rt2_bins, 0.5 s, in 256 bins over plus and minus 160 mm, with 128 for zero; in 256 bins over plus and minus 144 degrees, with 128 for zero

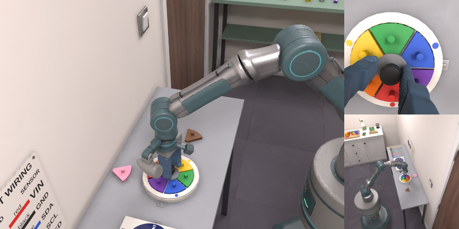R 642 128 45, 1 0 -100, 38 93 0, 39. Camera 466 822 910, 16 -74 -65, -98 -18 -4

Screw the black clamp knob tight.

0 114 124 128 127 128 185 144
